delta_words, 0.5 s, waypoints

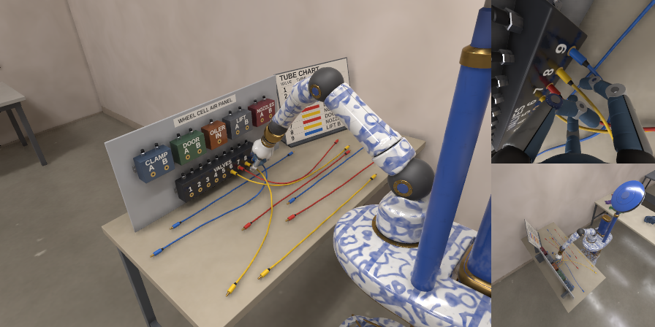R -31 738 1231, -42 83 35, 63 55 -55, 30, tips 0 28 101, 18 10 146, -19 10 147. Base. Camera 814, -5 51 86, 100 9 0

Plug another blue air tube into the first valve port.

R right 45 up 60 near 46 tipaway 0 open 1t500500502i501501500m500500500 B500500500
